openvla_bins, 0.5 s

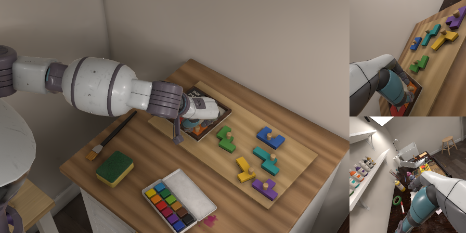R 471 311 791, 64 -9 76, 59 70 -41, 119, tips 21 -14 152, 30 130 154, 6 130 155. L 67 26 1357, -10 38 92, -92 31 -23, 12, tips 21 -35 153, 23 -81 155, 9 -54 92. Base. Camera 1082, -1 -67 -74

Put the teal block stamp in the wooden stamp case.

128 128 128 128 128 128 255 128 128 128 128 128 128 128 128 128 150 119 102 127 131 131 28 128 129 128 128 128 128 128 128 128 128 128 128
